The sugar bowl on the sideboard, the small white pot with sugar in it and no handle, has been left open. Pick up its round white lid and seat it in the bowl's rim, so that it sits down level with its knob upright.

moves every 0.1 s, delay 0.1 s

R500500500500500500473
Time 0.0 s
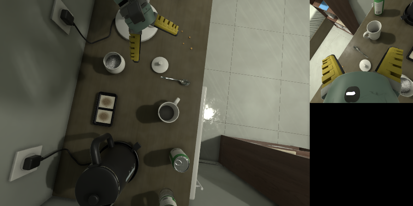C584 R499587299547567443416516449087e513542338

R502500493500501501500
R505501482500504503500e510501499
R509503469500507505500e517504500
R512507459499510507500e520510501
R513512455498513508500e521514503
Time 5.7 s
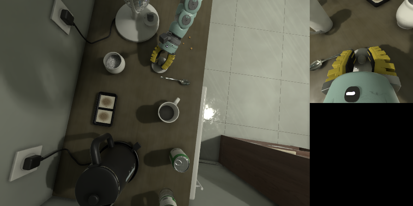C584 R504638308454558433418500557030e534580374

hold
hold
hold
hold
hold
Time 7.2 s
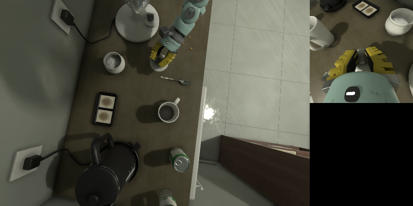C584 R500623305440559445433501574016e547567363

R478483489500520501500
R474487492500520500500
R469490494500520500500
R467494498501520500500
R468497501501520500500
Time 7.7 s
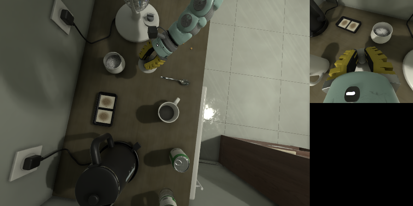C584 R487616302424558470463500593016e542564348

R467497504500519500500
R469498507500517500500
R474499508500514500500
R478499510501512500500
R483499510500510500500
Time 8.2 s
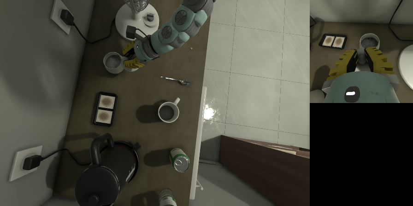C584 R471615305419558494493500600016e532565339

R486498507500508500500
R492499504
hold
hold
hold
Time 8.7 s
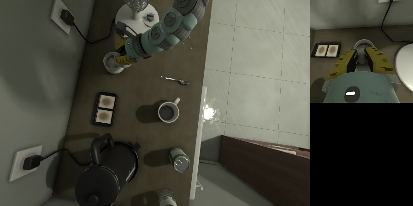C584 R467615307419558502502500600016e530565337

R485502500497500503500
R470504500494500506500
R465505500493500507500
R474507500493500506500
R482507501495500505500
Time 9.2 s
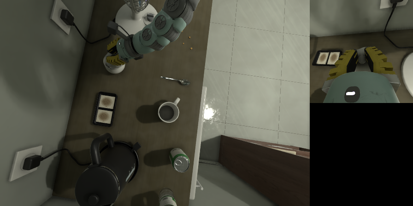C584 R456616307414552498502508600016e522571339

R487505501496500504500
R495506502
R501507504499500501500
R505507505499500501500
R505506504
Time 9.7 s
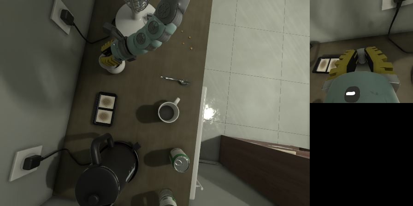C584 R452619309412547496502513599016e519574341

R505504504
R504501504
R504501504501500499500
R503501502502500499500
R501502500503500497500
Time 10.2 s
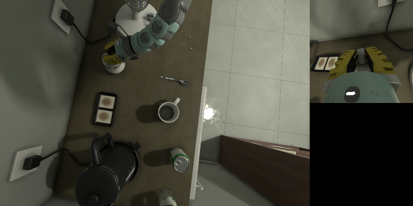C584 R454621311412547495502513599016e520574342

R500503499504500495500
R499504498505500494500
R498504498506500494500
R498504498506500494500
R498504498506500494500
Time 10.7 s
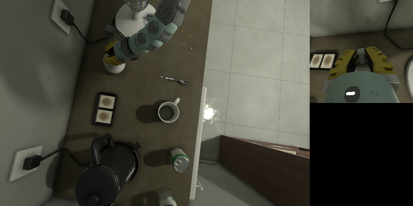C584 R453623310416554500502504600016e518572338

hold
hold
hold
R501500500
hold
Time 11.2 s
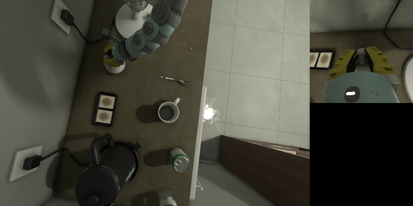C584 R453623309418558502502500600016e516571337

hold
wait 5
R500500500500500500517
hold
hold
hold
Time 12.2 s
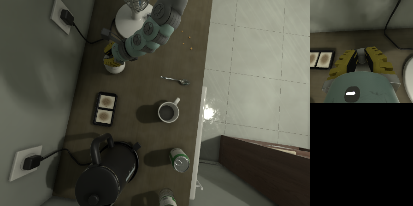C584 R453623309418558502502500600021e517571337

hold
R500500500
R501498500500500500540
R505492499500500500540
R511484497500500499535
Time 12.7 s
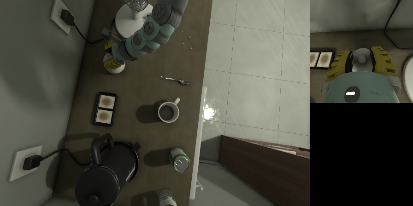C584 R454622309418558502502500600048e518570337

R517477494
R520472491500500500500
R521472490
R522476489
R518479489
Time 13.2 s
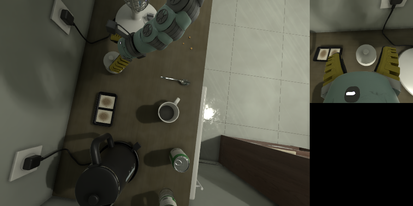C584 R464609305419559502502500600076e529561335

R514483491e509493499
R508490495
hold
hold
hold
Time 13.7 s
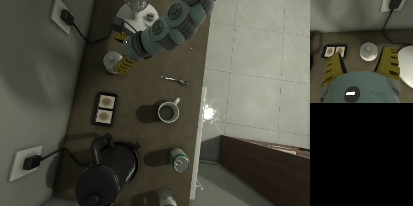C584 R468605303419559502502500600076e531559334

hold
hold
hold
hold
hold
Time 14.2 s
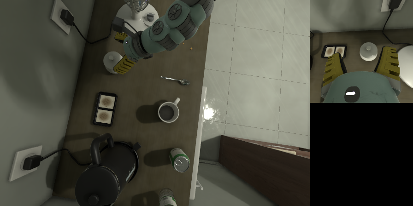C584 R468605303419558502502500600076e531559334

hold
hold
hold
hold
hold
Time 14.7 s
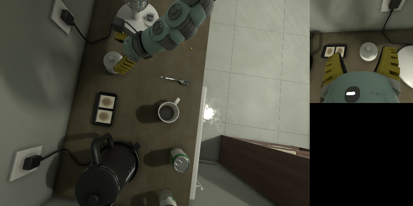C584 R468605303419558502502500600076e531559334

done
